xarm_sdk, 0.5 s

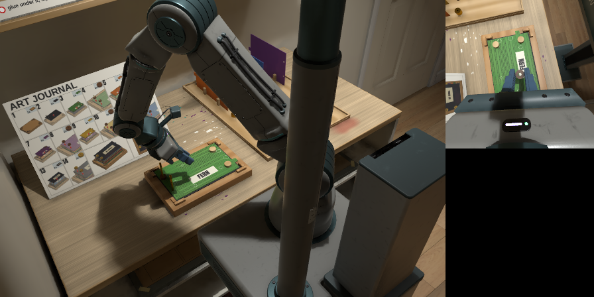R 402 110 119, -6 -57 -82, -99 10 0, 19. Base. Camera -352 448 863, 64 -39 -66, -56 -83 -5
arm.set_servo_cartesian([401.8, 109.8, 118.8, 179.7, -35.3, -95.8])
arm.set_gripper_position(146)
base.move(0.0, 0.0, 0.0)

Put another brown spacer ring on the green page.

arm.set_servo_cartesian([394.9, 191.3, 123.7, 179.9, -36.9, -98.9])
arm.set_gripper_position(0)
base.move(0.2, 0.0, 0.0)
